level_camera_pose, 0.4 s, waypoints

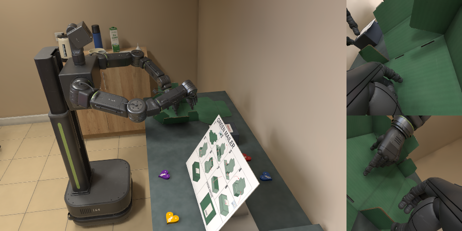R 85 790 1354, 25 97 5, -10 -3 99, 23, tips 13 22 104, 17 58 105, 4 58 105, -10 58 102, -23 61 92. L -32 891 1470, 1 100 -1, -60 1 80, 61, tips 12 12 102, 13 -87 104, 5 -37 63, -8 -33 56, -18 -33 50. Base. Camera 1662, -2 53 85, 100 3 0
R521697589525597505490497599023t500500500i500500500m500500500r500500500l500500500 L492723618501600499440501580061t500500500i500500500m500500500r500500500l500500500 B500500500

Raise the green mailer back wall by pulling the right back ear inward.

R525711592527596504488500599017i500499500m500499500r500499500l500497500 L492726618500600500440500580046t504494501i502512503m500500501
